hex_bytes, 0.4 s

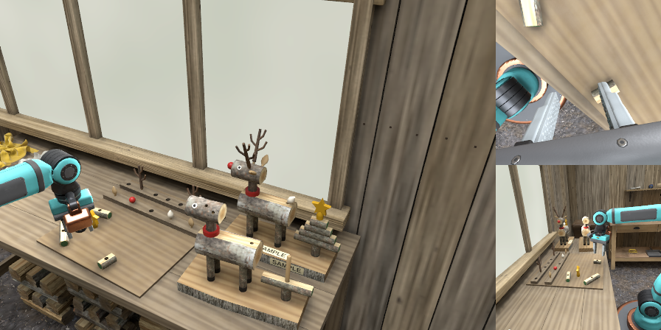R -492 807 982, 4 100 3, 86 -5 51, 50. Base. Camera 930, 1 50 86, 100 -1 0

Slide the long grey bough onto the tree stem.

C1C6BC95E84D7E69618B8800800800
